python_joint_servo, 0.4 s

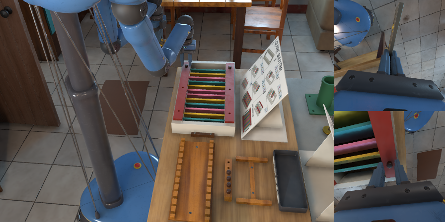R joints -45 20 82 0 -102 -16, 416 123 95, 0 0 -100, -88 48 0, 28. L joints 23 -8 126 0 -114 -80, 352 331 145, 6 2 -100, 84 54 6, 7. Torso joints 802. Base. Camera -171 -1277 1118, 24 71 -66, 93 -36 -6
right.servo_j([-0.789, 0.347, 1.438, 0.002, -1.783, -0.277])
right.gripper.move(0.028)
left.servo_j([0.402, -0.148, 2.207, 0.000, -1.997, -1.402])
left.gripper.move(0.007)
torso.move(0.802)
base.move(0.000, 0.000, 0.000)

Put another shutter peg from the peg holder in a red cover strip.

right.servo_j([-0.679, 0.183, 1.716, 0.002, -1.899, -0.386])
left.gripper.move(0.000)
